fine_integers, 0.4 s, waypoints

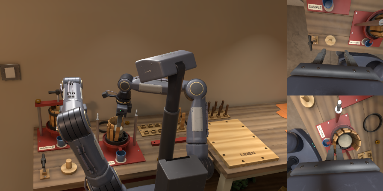R 387 67 183, 3 11 -99, 97 -26 0, 7. L 331 285 212, 0 0 -100, -1 -100 0, 62. Base. Camera -809 387 988, 83 -30 -46, -31 -95 7
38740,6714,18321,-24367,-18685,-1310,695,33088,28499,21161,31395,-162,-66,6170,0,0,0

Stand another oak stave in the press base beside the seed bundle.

38679,6527,17750,-24368,-18687,-1307,0,33097,28522,21153,31391,-161,-70,6170,-15,0,3
